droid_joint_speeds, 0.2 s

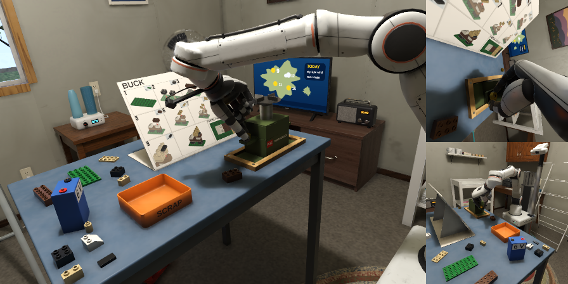R joints -26 26 72 -85 121 24, 605 91 97, -38 -32 -87, 65 -76 0, 14, tips 21 40 176, 22 88 178, 9 61 105, -14 57 94, -30 56 85. Torso joints 251. Base. Camera 57 679 398, 71 -60 -37, -67 -74 -9

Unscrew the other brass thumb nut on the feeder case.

[-0.09, -0.45, 0.64, 0.39, -1.00, 0.09, 0.92, 0.002, 0.016, -0.003, 0.000, -0.003, -0.006, -0.003, -0.002, -0.005, 0.000, 0.000, 0.000, 0.000, 0.000, 0.000, 0.000, 0.000, 0.000, 0.00]
